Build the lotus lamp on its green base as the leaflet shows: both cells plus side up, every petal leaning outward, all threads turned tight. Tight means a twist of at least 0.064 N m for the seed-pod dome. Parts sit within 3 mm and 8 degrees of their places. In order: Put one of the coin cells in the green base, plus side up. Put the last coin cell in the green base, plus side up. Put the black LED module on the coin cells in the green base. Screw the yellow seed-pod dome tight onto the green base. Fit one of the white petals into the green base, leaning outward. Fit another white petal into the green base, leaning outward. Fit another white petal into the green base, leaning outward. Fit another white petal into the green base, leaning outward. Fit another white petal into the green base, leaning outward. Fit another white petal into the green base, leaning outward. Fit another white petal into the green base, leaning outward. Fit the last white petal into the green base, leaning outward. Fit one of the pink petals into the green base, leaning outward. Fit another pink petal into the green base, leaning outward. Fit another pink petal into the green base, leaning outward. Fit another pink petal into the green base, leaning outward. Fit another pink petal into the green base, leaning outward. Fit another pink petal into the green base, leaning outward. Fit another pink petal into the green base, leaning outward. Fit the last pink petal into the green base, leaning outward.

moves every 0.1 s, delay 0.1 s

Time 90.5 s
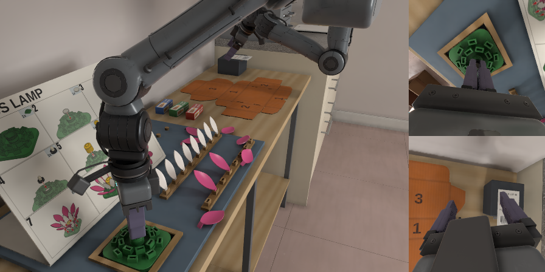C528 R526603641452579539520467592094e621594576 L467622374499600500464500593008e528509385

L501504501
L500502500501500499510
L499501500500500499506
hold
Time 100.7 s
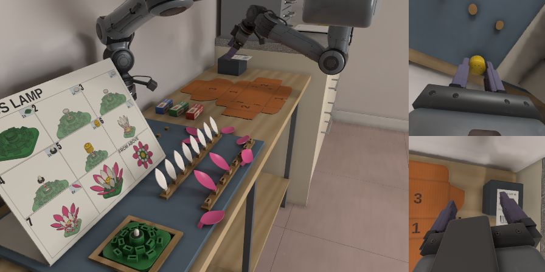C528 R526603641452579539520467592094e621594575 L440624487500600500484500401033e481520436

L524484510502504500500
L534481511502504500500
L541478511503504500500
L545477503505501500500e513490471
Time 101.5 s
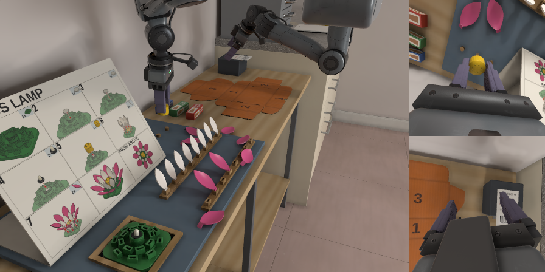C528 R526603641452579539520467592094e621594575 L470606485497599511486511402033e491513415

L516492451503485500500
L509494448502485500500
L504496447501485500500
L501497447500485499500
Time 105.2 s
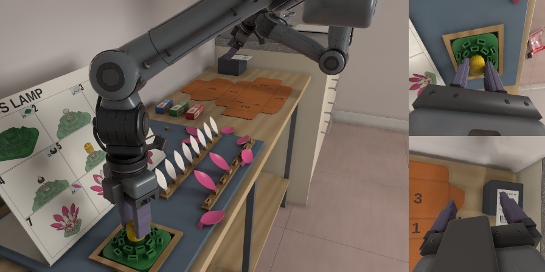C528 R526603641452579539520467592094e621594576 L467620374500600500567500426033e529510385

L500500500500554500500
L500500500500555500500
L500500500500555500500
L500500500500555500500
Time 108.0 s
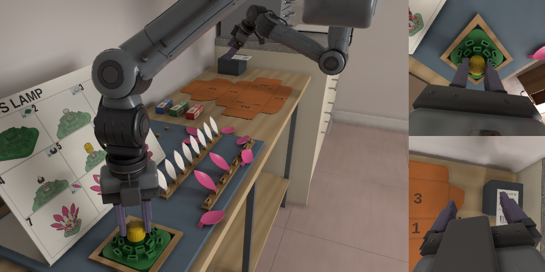C528 R526603641452579539520467592094e621594576 L467620374500600500598500520033e524503387

L500500500500500500510
hold
hold
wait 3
L500501500500493500500
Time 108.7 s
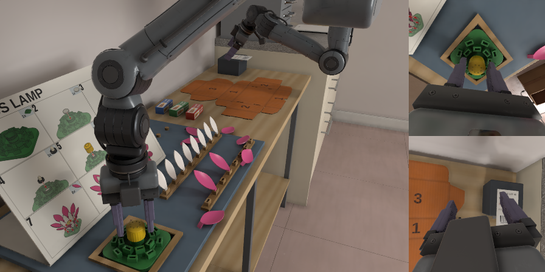C528 R526603641452579539520467592094e621594576 L467620374500600500598500520043e524503387

L500502500500481500500
L500503499500467500500
L500502499500454500500
L500500500500447500500
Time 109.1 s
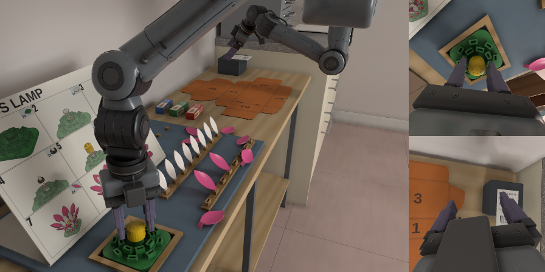C528 R526603641452579539520467592094e621594576 L467621374500600500592500539043e524504387

L500499500500445500500e503504498
L500500500500444500500
L500500500500444500500
L501500500500445500500
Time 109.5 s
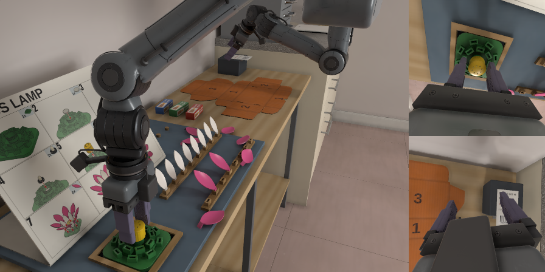C528 R526603641452579539520467592094e621594576 L467621374500600500526500597043e525505386

L500500500500445500500
L500500500500445500500
L500500500500445500500
L500500500500445500500e502506499
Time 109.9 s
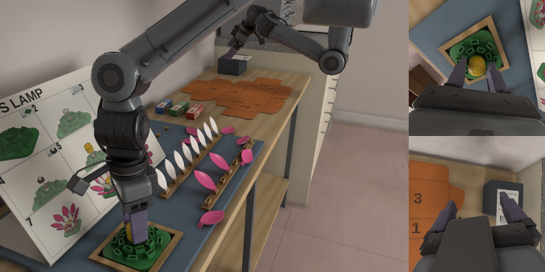C528 R526603641452579539520467592094e621594576 L467621374500600500446500584043e525506386

L500500500500444500500
L499500500500444500500
L500500499500445500500
L500500500500445500500
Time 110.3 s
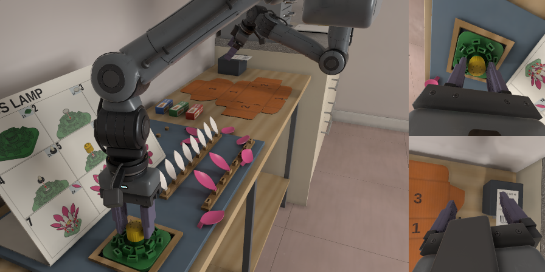C528 R526603641452579539520467592094e621594576 L467621374500600500401500515043e526507386

L500500500500445500500
L500500500500445500500
L500500500500445500500
L500500500500444500500e502505499
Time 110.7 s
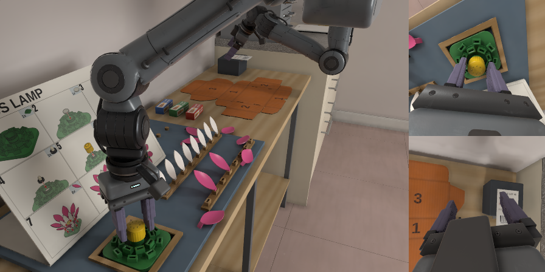C528 R526603641452579539520467592094e621594576 L467621374500600500422500437043e527508386

L500500500500445500500
L500500501501450500500
L500500500501460500500
L500500500500474500487
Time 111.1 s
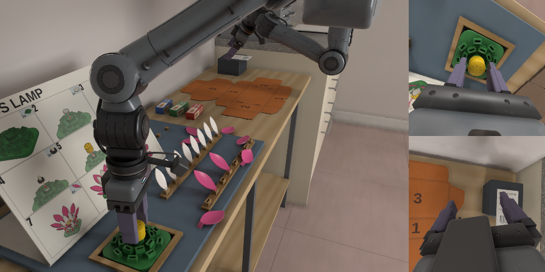C528 R526603641452579539520467592094e621595576 L467621374500600500492500400043e527509385

L500500500500489500500
hold
hold
hold
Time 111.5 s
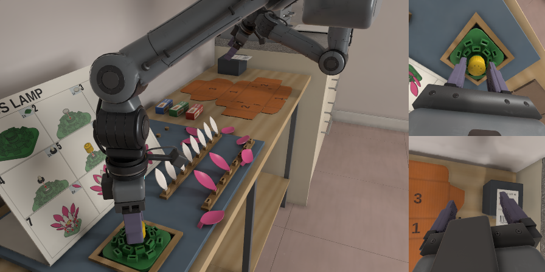C528 R526603641452579539520467592094e621595576 L467621374500600500516500401043e528509385

hold
hold
hold
hold
hold
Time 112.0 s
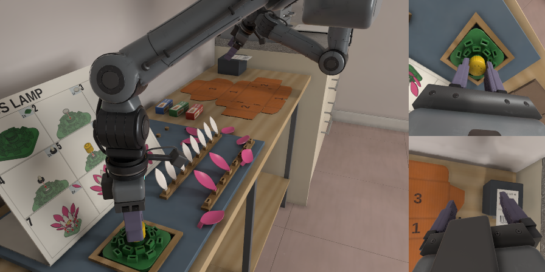C528 R526603641452579539520467592094e621595576 L467621374500600500515500401033e528509385

L500500500500507500496
L501500500500519500500
L501501500500533500500
L500501500500545500500
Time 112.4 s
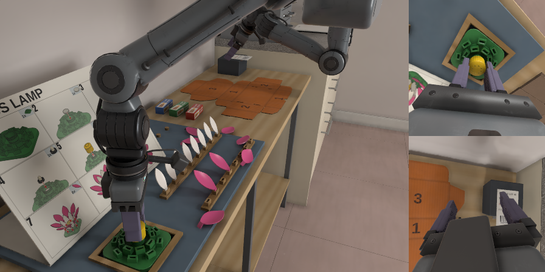C528 R526603641452579539520467592094e621595576 L467621374500600500502500400033e527509385

L500501500500552500500
Re500499500 L500501500500555500500e500501500
L500501500499555500500
L500501500500555500500
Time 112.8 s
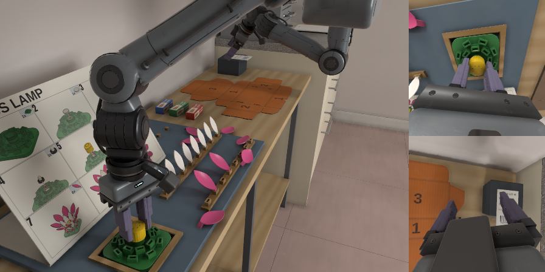C528 R526603641452579539520467592094e621594576 L467621374500600500426500432033e527509386

L500501500500555500500
L500501500500554501500
L500501500500554500500
L500501500500555500500
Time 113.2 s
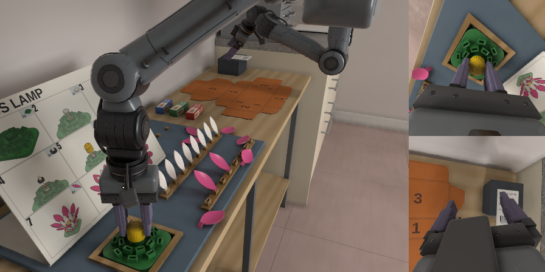C528 R526603641452579539520467592094e621594576 L467621374500600500400500498033e526507386

L500501500500555501500
L500501500500555501500
L499501500500555500500e499501499
L499501500500555500500
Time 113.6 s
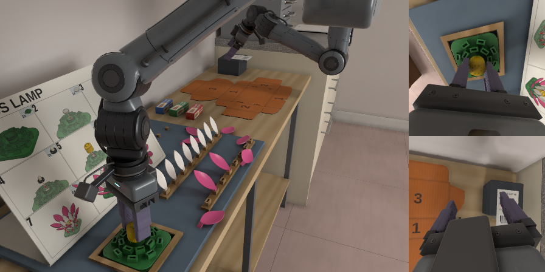C528 R526603641452579539520467592094e621594576 L467621374500600500439500580033e525506386

L499501500500554500500
L500501500500554500500
L500501500500555500500
L500501500500555500500
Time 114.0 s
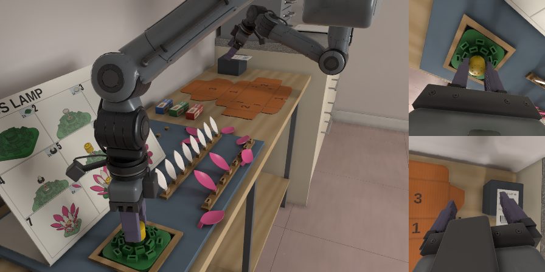C528 R526603641452579539520467592094e621594576 L467621374500600500517500598033e525506387

L500501501501555500500
L500501501501555500500
L500501501500549500500e501501499
L500501501500539500500
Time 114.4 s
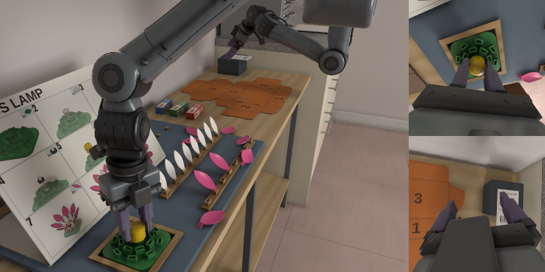C528 R526603641452579539520467592094e621594576 L467621374500600500584500554033e524504387

L500501501500526500500
hold
hold
L500501501500500500500
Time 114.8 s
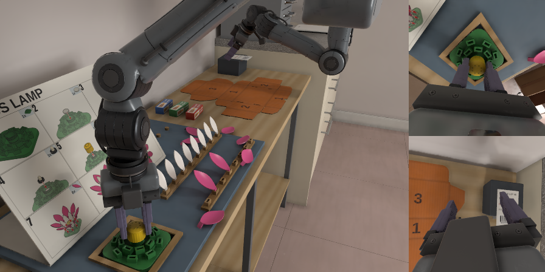C528 R526603641452579539520467592094e621594576 L467621374500600500597500526033e524504387

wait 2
L500501501501500500510
hold
L500501501500500500500
hold
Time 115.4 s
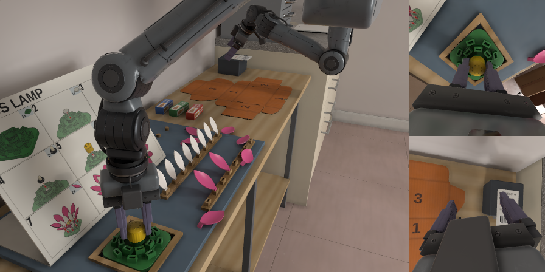C528 R526603641452579539520467592094e621594576 L467621374500600500597500525033e524505387

hold
hold
L500499499500493500500
L500499499500481500500
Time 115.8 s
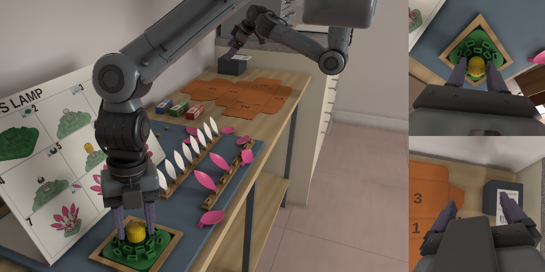C528 R526603641452579539520467592094e621594576 L467621374500600500597500525043e524505387

L500499500500467500500
L500500500500454500500
L500500500500447500500
L500500500500445500500
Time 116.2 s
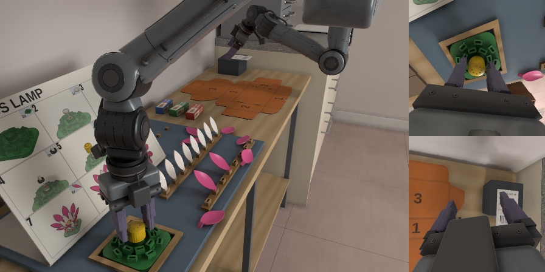C528 R526603641452579539520467592094e621594576 L467621374500600500581500559043e524505387

L500500500500444500500
L500500499500444500500
L500500500500445500500
L500500500500445500500e502504498
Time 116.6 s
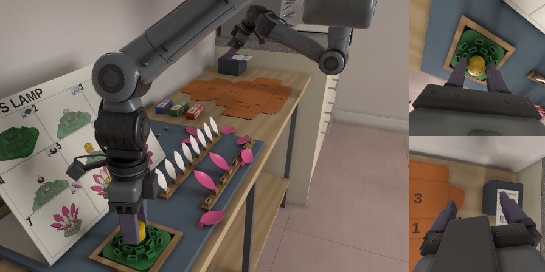C528 R526603641452579539520467592094e621594576 L467621374500600500500500600043e525505387

L500500500500445500500
L499500500500445500500
L500500500500445500500
L500500500500444500500
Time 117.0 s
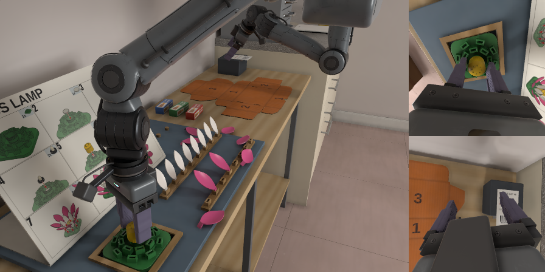C528 R526603641452579539520467592094e621594575 L467621374500600500426500567043e526507386

L501500500500445500500
L500500500500445500500e502505499
L500500500500445500500
L500500500500445500500
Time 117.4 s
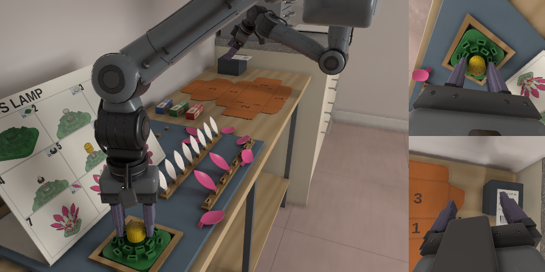C528 R526603641452579539520467592094e621594576 L467621374500600500401500490043e526507386

L500500500500445500500
L500500500501444500500
L500500500501444500500
L500500500500445500500
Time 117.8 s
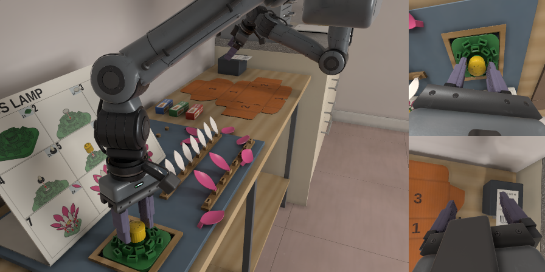C528 R526603641452579539520467592094e621594576 L467621374500600500441500419043e527508386

L500500500500451500500e502505499
L500500500500460500500
L500500500500474500487
L500500500500489499500
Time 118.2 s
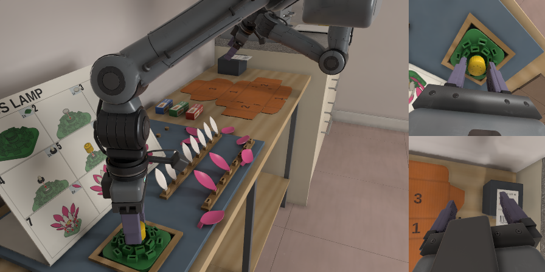C528 R526603641452579539520467592094e621594576 L467621374500600500504500400043e528510385

hold
L500500500500500500500
hold
hold
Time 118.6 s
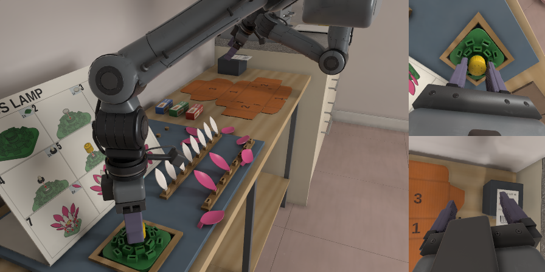C528 R526603641452579539520467592094e621594576 L467621374500600500521500402034e527510385

hold
L500500500500500500496
L500500500500507500500
L501501501500519500500
L501501501500533500500
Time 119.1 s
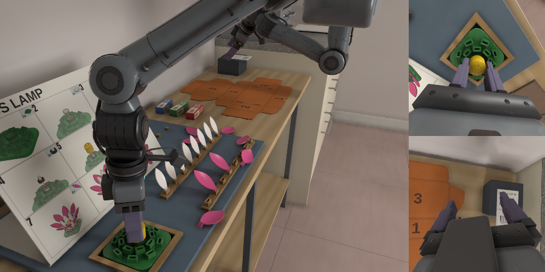C528 R526603641452579539520467592094e621594576 L467621374500600500512500401033e527510385

L501501501500545500500
L501501500500552500500
L501501500500555500500
L500501500500555500500e499501500
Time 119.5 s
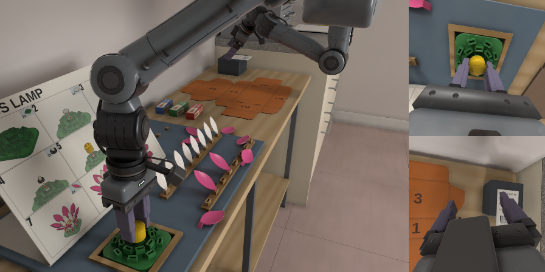C528 R526603641452579539520467592094e621594576 L467621374500600500446500416033e527508386

L500501500500554500500
L500501500500555500500
L500501500500555500500
L500501500500555500500
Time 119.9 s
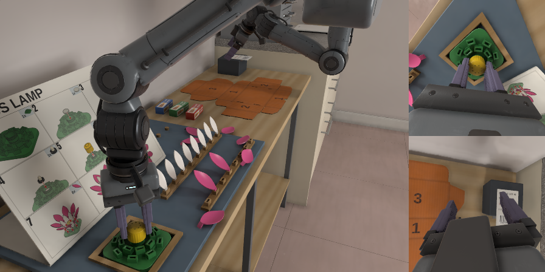C528 R526603641452579539520467592094e621594576 L467621374500600500401500483033e526508386

L500501499500554500500
L500501499500554500500
L499501500500555500500
L499501500500555500500e499501499
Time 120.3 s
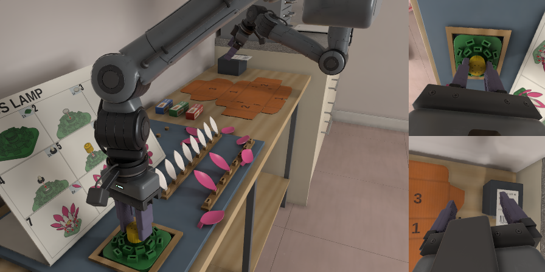C528 R526603641452579539520467592094e621594576 L467621374500600500421500561033e525507386

L499501500500555501500
L499501500500555501500
L499501500500555500500
L499501500500555500500
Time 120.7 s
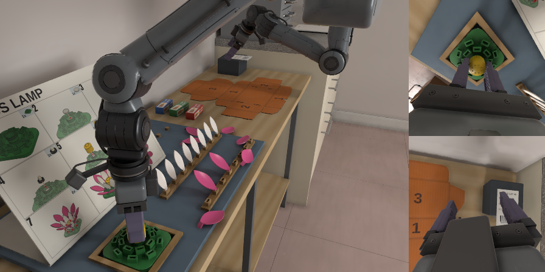C528 R526603641452579539520467592094e621594576 L467621374500600500492500600033e525506386

L499501501500554500500
L499501501500554500500
L499501501501555500500
L499501501501550500500e500501499
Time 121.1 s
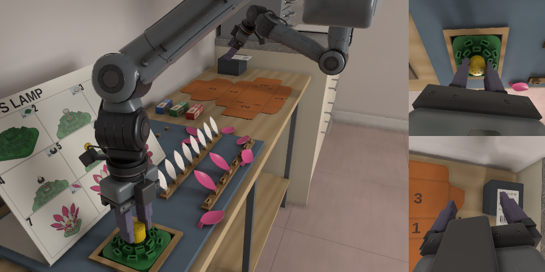C528 R526603641452579539520467592094e621594576 L467621373500600500568500574033e524505387

L499501501500540500500
L500501501500525500500
L500501501501511500500
hold
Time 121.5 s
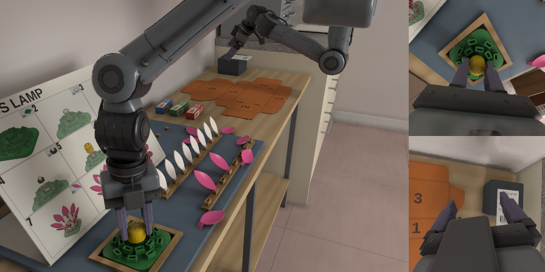C528 R526603641452579539520467592094e621594576 L467622373500600500595500532033e524505387

hold
L500501501500500500510
hold
hold
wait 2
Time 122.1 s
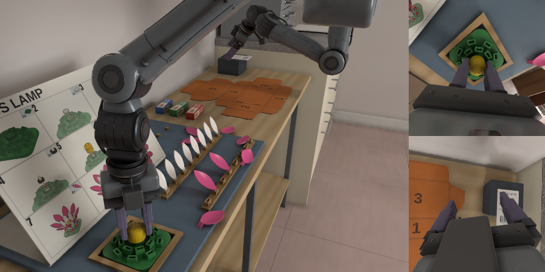C528 R526603641452579539520467592094e621594576 L467622373500600500595500530033e524505387

L500500500
L500500499500498500500
L500499499500487500500
L500499500500474500500
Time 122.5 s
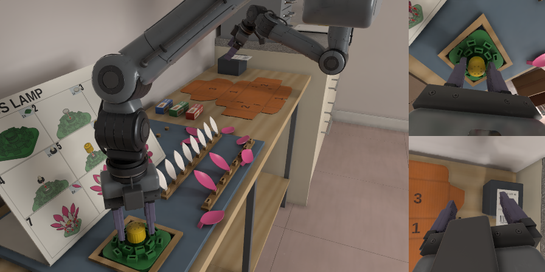C528 R526603641452579539520467592094e621594576 L467622374500600500595500531043e524505387

L500499500500460500500
L500500500500450500500
L500500500500445500500
L500500500500445500500
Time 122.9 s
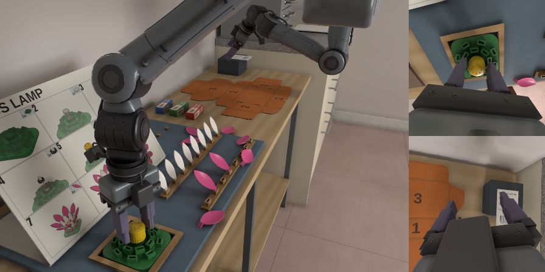C528 R526603641452579539520467592094e621594576 L467621374500600500563500577043e524505387

L500500500500445500500
L500500500500445500500
L500500500500444500500e503506498
L500500500500444500500
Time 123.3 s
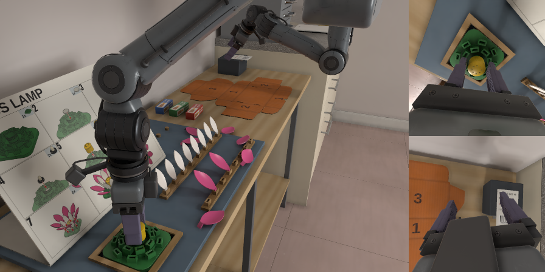C528 R526603641452579539520467592094e621594576 L467622374500600500485500599043e525505387

L499500500500445500500
L500500499500445499500
L500500500500445500500
L500500500500445500500
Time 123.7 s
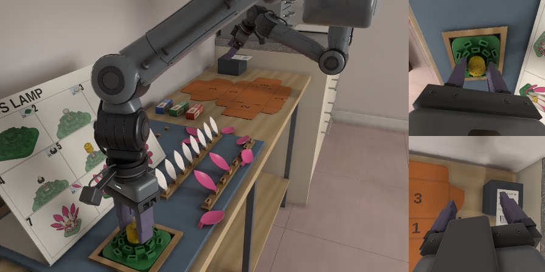C528 R526603641452579539520467592094e621594576 L467622374500600500416500555043e526507386

L501500500500444500500
L500500500500444500500
L500500500500445500500
L500500500500445500500e502505499
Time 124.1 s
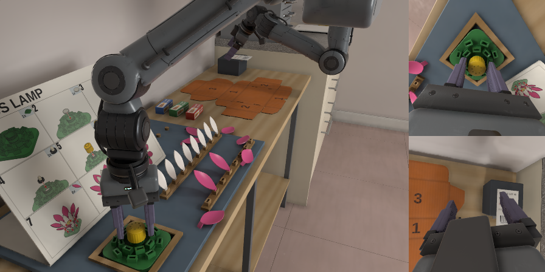C528 R526603641452579539520467592094e621594576 L467621374500600500403500474043e526507386

L500500500500444500500
L500500500500444500500
L500500500500445500500
L500500500501447500500
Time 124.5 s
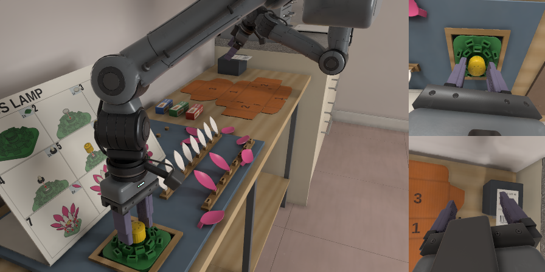C528 R526603641452579539520467592094e621594576 L467622374500600500455500411043e527509386

L500500500501455500500
L500500500500467500486
L500500500500482500500
L500500500500494500500
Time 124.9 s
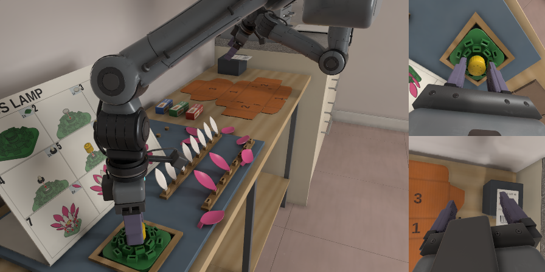C528 R526603641452579539520467592094e621594576 L467622374500600500520500402043e527509385

L500500500
hold
hold
L500500500500502500500
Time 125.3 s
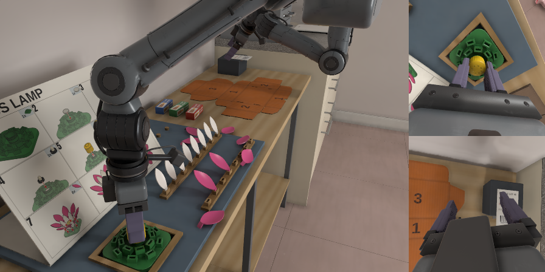C528 R526603641452579539520467592094e621594576 L467622374500600500526500403033e527509385

L500500501500513500500
L500501501500526500500
L500501501500539500500e499502499
L500501501500549500500
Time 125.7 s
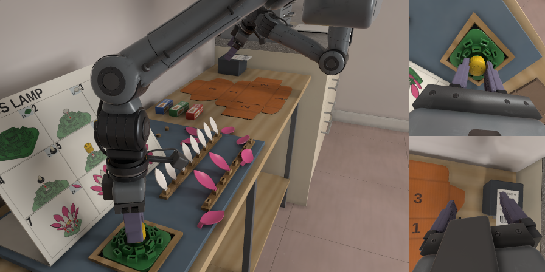C528 R526603641452579539520467592094e621594576 L467622374500600500512500401033e527509386

L500501500500554500500
L500501500500555500500
L500501500500555500500
L500501500500555500500
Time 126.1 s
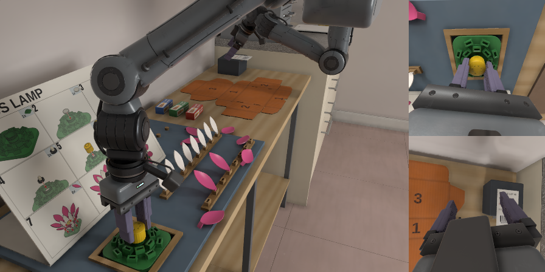C528 R526603641452579539520467592094e621594576 L467622374500600500434500425033e527508386

L500501500500554500500
L500501500500555500500
L500501500500555500500e499501499
L500501500500555500500
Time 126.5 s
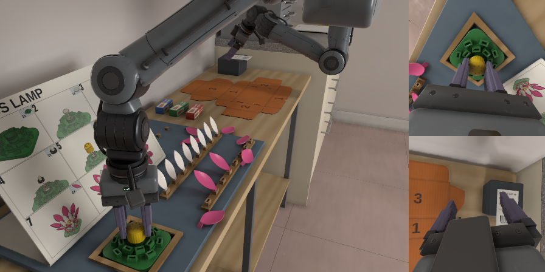C528 R526603641452579539520467592094e621594576 L467622374500600500400500498033e526507386

L500501500500555500500
L500501500500555500500
L500501500500555501500
L500501500500555501500
